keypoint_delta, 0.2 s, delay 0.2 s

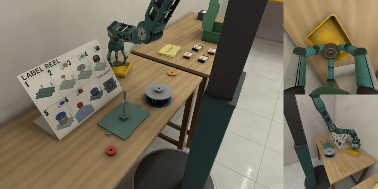R -143 621 1100, 1 100 1, 16 0 -99, 48, tips 0 -31 152, 28 16 152, -29 17 153. Base. Camera 687, 0 62 79, 100 -1 0

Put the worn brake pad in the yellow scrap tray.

R501523501500500484496499514t500510496i485496495m515491494 B500500500
